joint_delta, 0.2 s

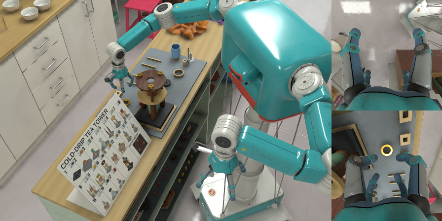R joints 56 52 -63 63 79 -76 121, 539 -401 945, 0 0 -100, -18 -98 0, 56, tips 0 -35 123, 35 0 123, 0 35 123, -35 0 123. L joints 58 82 -38 108 98 -105 131, 405 398 1214, 0 0 -100, 0 -100 0, 126, tips 0 73 123, 73 0 123, 0 -73 123, -73 0 123. Torso joints 599. Base. Camera 710 884 2118, -20 -65 -73, -94 34 -5

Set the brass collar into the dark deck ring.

R473443488411485559456501t500501500i500500500m500500500r500500500 L500500500499500500500500 B500500500
